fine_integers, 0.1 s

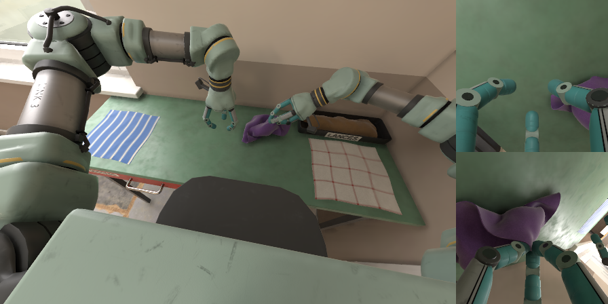R 551 -87 822, 0 70 -71, -4 71 70, 0, tips 0 -10 148, 4 4 149, -6 5 148. L 476 99 849, 3 0 -100, 100 0 3, 45, tips 0 31 146, 27 -15 147, -27 -15 147. Base. Head 10 56. Camera 96 12 1243, 55 10 -83, 17 -99 0
55096,-8673,82155,-522,28911,11899,0,0,-998,14787,364,445,14883,-560,462,14813,47634,9899,84912,22113,22027,411,4539,0,3059,14647,2667,-1517,14676,-2679,-1524,14664,0,0,0,1727,9759

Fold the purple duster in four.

53121,-9621,85193,-498,29115,11533,4925,0,2360,12421,-3384,-1914,10810,3078,-1771,11060,47634,9927,84925,22112,22028,417,4522,0,3069,14645,2619,-1453,14668,-2693,-1521,14658,18,-10,-1,1724,9758
